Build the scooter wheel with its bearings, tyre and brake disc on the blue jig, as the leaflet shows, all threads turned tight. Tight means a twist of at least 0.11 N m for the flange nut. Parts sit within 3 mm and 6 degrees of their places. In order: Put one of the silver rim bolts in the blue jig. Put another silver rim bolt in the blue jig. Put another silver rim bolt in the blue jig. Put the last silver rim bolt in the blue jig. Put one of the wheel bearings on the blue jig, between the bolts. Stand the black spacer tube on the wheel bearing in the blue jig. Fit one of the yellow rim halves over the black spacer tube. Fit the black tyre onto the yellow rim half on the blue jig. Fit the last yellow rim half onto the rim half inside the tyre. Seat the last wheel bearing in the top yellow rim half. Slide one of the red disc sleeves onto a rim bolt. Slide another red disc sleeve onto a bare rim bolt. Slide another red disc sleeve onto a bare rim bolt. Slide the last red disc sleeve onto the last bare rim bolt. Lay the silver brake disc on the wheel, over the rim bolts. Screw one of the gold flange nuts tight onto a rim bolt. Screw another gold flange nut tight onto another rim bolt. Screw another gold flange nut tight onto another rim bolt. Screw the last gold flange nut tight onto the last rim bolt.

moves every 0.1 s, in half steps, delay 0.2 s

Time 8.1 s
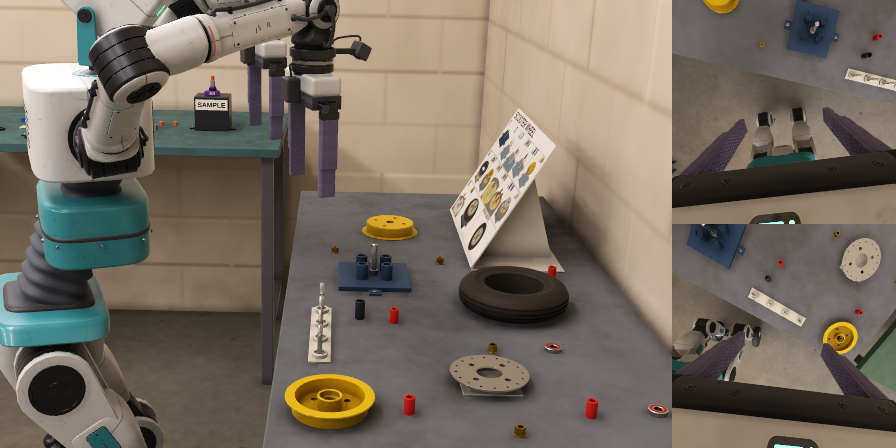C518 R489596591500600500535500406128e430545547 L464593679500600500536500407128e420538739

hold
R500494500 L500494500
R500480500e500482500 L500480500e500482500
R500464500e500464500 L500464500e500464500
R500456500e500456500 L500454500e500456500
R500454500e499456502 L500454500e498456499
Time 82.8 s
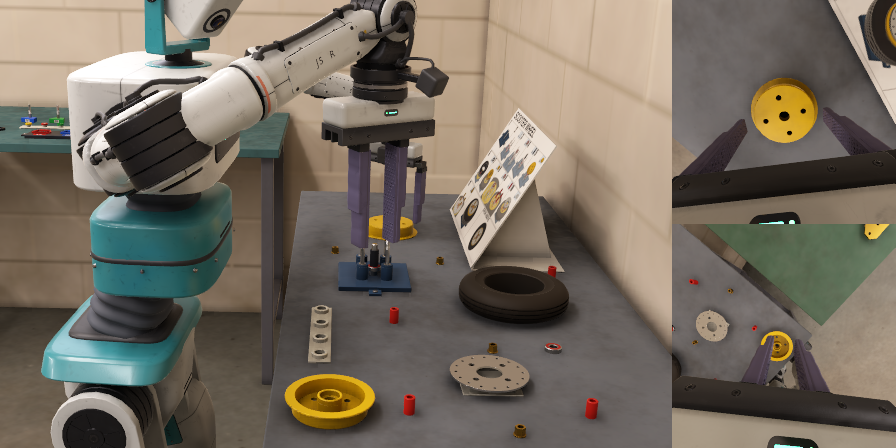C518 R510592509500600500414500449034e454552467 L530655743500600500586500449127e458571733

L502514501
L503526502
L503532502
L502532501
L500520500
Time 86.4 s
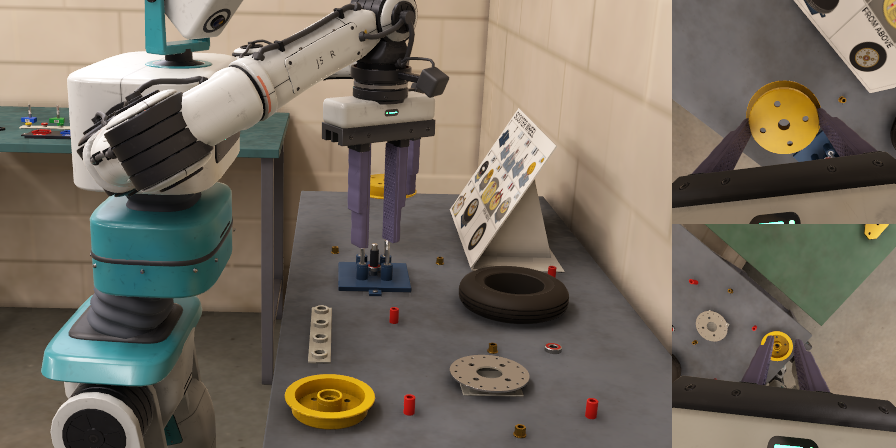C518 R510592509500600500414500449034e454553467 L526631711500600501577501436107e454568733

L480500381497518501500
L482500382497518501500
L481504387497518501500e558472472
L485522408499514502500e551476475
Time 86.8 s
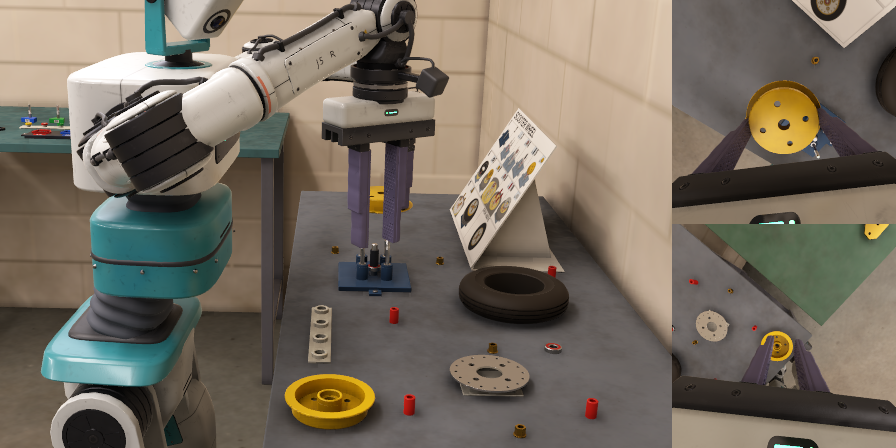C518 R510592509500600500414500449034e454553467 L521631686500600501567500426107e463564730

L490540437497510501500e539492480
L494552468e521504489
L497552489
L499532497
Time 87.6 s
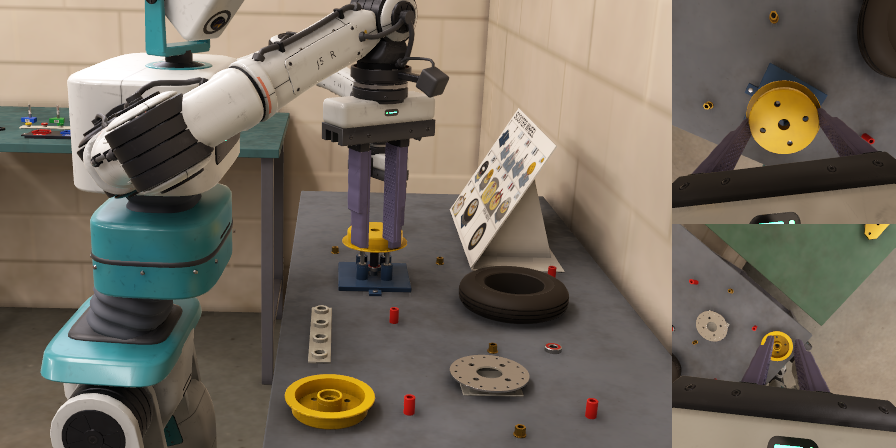C518 R510592509500600500414500449034e454553468 L518643668500600500560500420107e472563726

L501516498
L501522498
L500528500
L500540500
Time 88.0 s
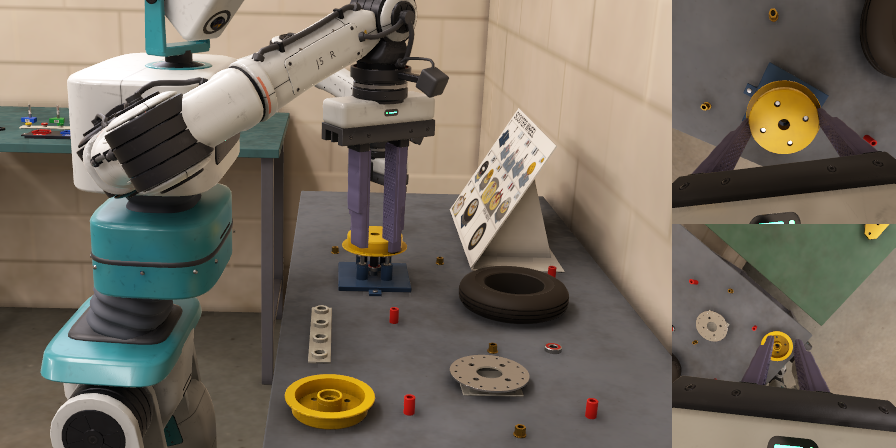C518 R510592509500600500414500449034e454553468 L519646668500600500560500420107e473564726

L500546500
L498540499
L498526499
L500512500
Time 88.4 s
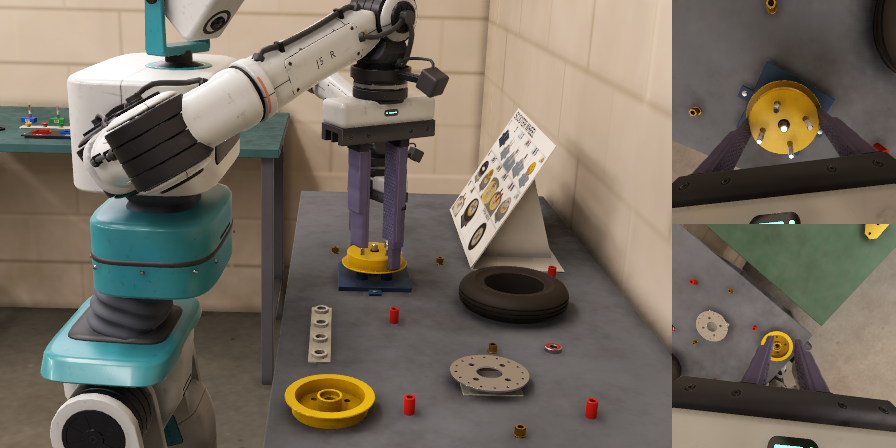C518 R510592509500600500414500449034e454553468 L518656668500600500560500420107e475566725

hold
hold
L500502500500500500517
hold
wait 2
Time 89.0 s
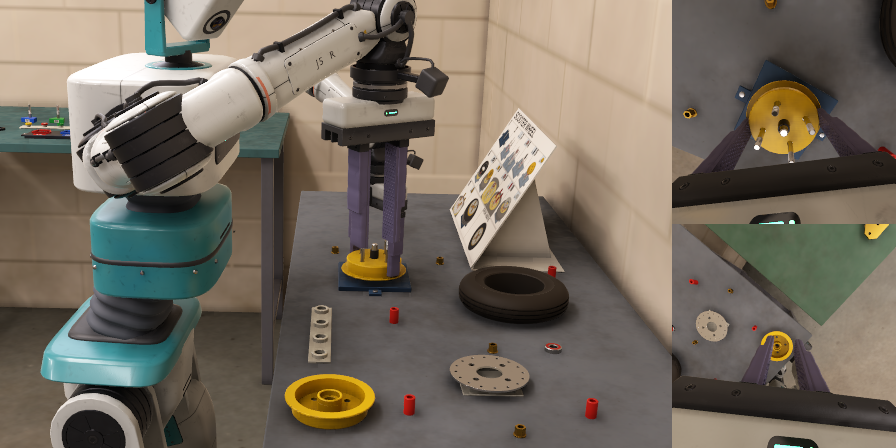C518 R510592509500600500414500449034e454553467 L518657668500600500560500420107e476567725

hold
hold
L500500500
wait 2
L500468500
L500434500
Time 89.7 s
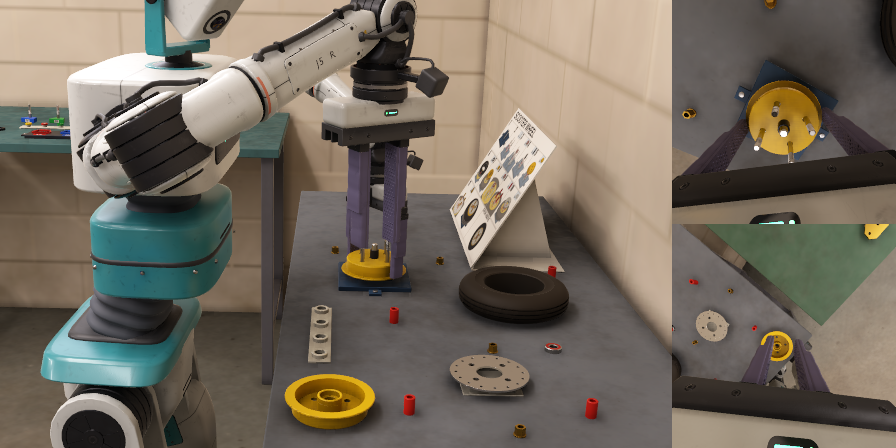C518 R510592509500600500414500449034e454553467 L518658667500600500560500420124e476567725

L500414500e485472505
L507410497500500500460e494468498
L534426484500494500460
L562452468501488503460
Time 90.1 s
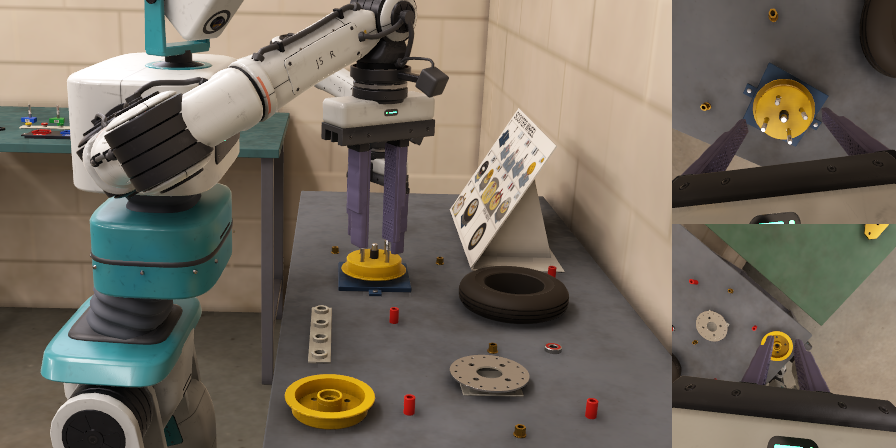C518 R510592509500600500414500449034e454553467 L519640667501600500560499420124e473562726

L584480456501484503460
L597500450500482500476
L601506448501482498500e576488425
L601508448499482497500e569490420
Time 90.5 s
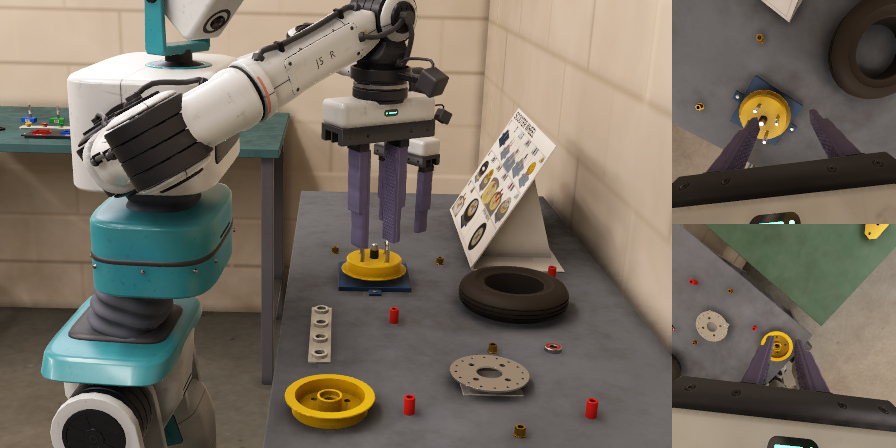C518 R510592509500600500414500449034e454553467 L536634659499600500569501427084e487557714

L603508449499482497500
L605508450499480497500
L603510449499480497500
L600512450501482498500
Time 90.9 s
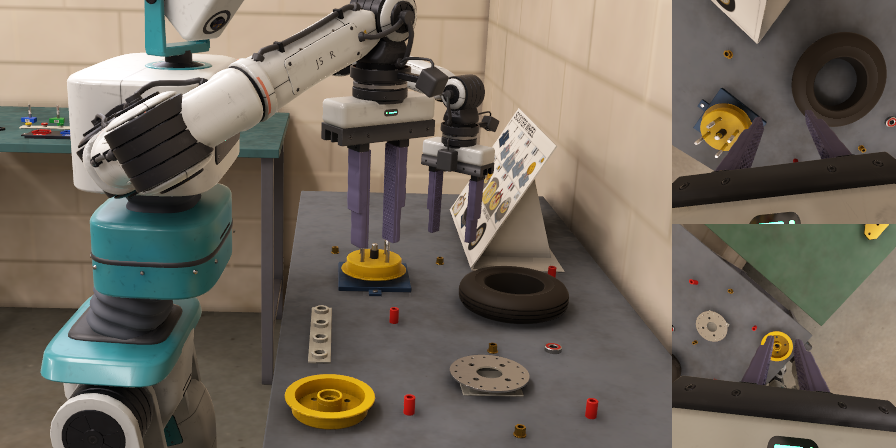C518 R510592509501600500414500449034e454553468 L559635647499600500578501438070e503557695

L590526455500484496500
L576544465500486496500
L548554480
L523556491502496497500
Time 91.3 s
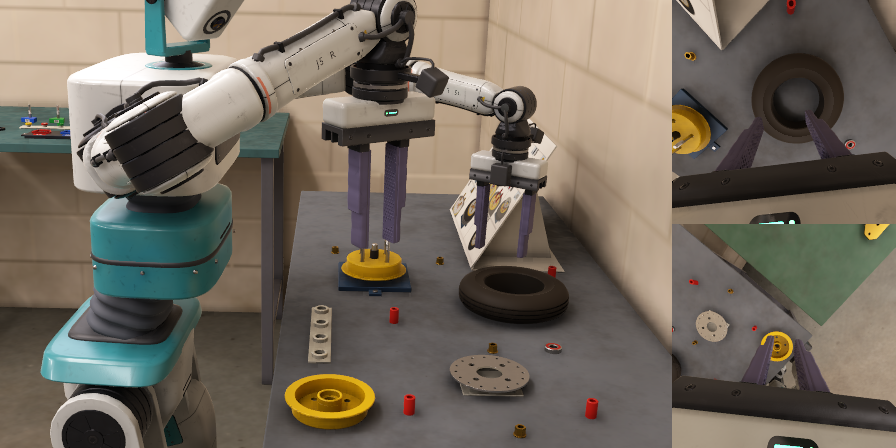C518 R510592509501600500414500449034e454553468 L578641637499600500586501448070e512565671

L510536499
L503514502499500497500
hold
hold
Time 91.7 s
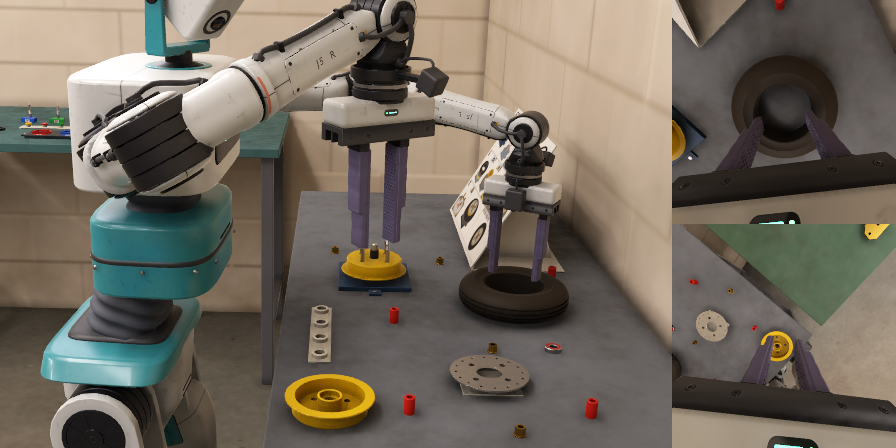C518 R510592509500600500414500449034e454553468 L581649636500600500587500450070e513571666

L503516502
L503532502
L502538501
L502534501500500500518
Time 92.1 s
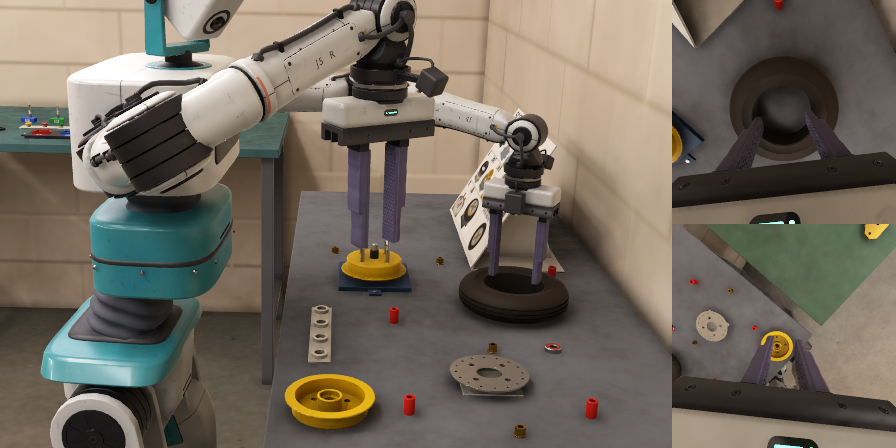C518 R510592509500600500414500449034e454553467 L581652636500600500587500450070e513573665

L500520500
L500506500
hold
hold
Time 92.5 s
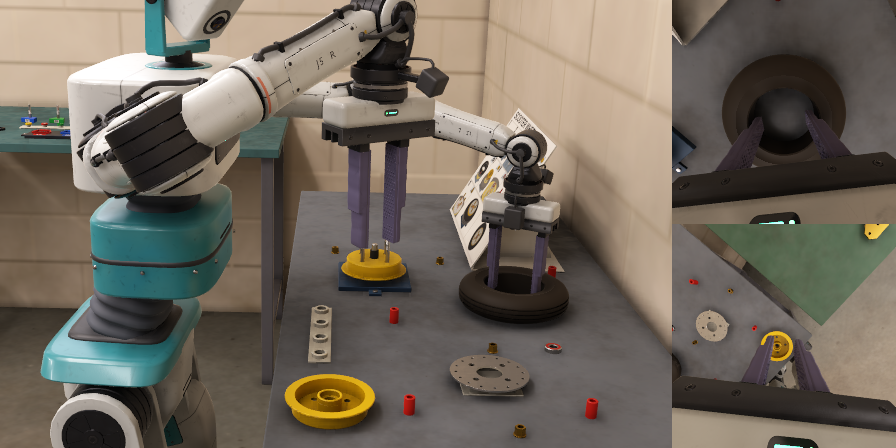C518 R510592509500600500414500449034e454553467 L582657636500600500586500450072e513575664

hold
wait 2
L500466500
L500430500
L501400498
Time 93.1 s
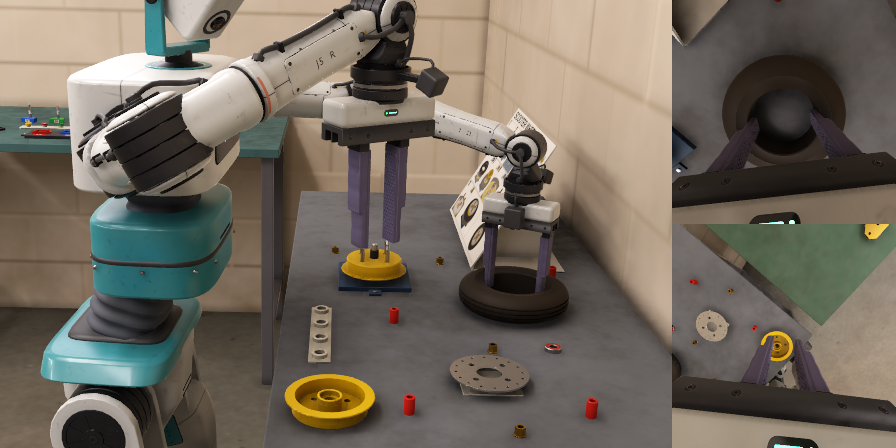C518 R511592509500600500414500449034e454553467 L581655636499600500586501450086e513574665

L496394500
L480400509500496500500
L460414522500490500500e479434563
L435442535500484500500
